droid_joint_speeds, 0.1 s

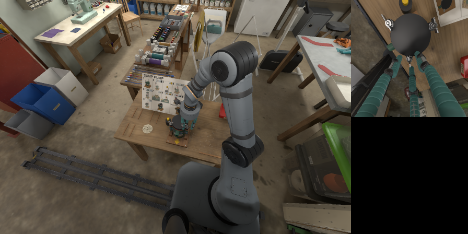R joints 1 -50 27 130 -7 27 117, 399 211 216, -1 -1 -100, 96 27 -1, 44. Torso joints 915. Base. Head 15 57. Camera 7 185 915, 52 14 -84, 25 -97 0

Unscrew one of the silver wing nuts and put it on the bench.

[-0.21, 0.26, -0.03, 0.05, -0.05, 0.06, 1.77, 0.97, 0.000, 0.000, 0.000, 0.00, 0.00, 0.00]
